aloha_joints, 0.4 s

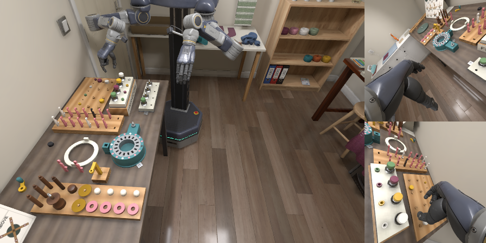R joints 53 87 -78 109 54 -97 80, 503 -249 1023, 0 1 -100, 87 -50 0, 26, tips 15 19 125, 15 75 126, 6 44 74, -10 40 66, -22 39 60. L joints 41 82 -56 94 56 -97 38, 560 204 1098, 0 0 -100, -100 0 0, 96, tips 15 12 123, 21 -106 124, 4 -106 125, -13 -107 122, -28 -104 102. Torso joints 567. Base. Camera 1361 421 1629, -67 -18 -72, -27 96 1
[0.711, 1.431, -0.972, 1.633, 0.976, -1.691, 0.667, 1.00, 0.015, 0.012, 0.123, 0.021, -0.106, 0.124, 0.004, -0.106, 0.125, -0.013, -0.107, 0.122, -0.028, -0.104, 0.102, 0.922, 1.519, -1.363, 1.902, 0.939, -1.693, 1.389, 0.27, 0.015, 0.019, 0.125, 0.015, 0.075, 0.126, 0.006, 0.044, 0.074, -0.010, 0.040, 0.066, -0.022, 0.039, 0.060, 0.567, 0.000, 0.000, 0.000]

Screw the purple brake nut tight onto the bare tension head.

[0.709, 1.434, -0.971, 1.630, 0.977, -1.692, 0.666, 1.00, 0.015, 0.012, 0.123, 0.021, -0.106, 0.124, 0.004, -0.106, 0.125, -0.013, -0.107, 0.122, -0.028, -0.104, 0.102, 1.297, 1.456, -1.292, 1.981, 1.008, -1.539, 1.019, 0.27, 0.015, 0.019, 0.124, 0.015, 0.075, 0.125, 0.006, 0.044, 0.073, -0.010, 0.040, 0.066, -0.021, 0.039, 0.060, 0.565, 0.000, 0.000, 0.000]
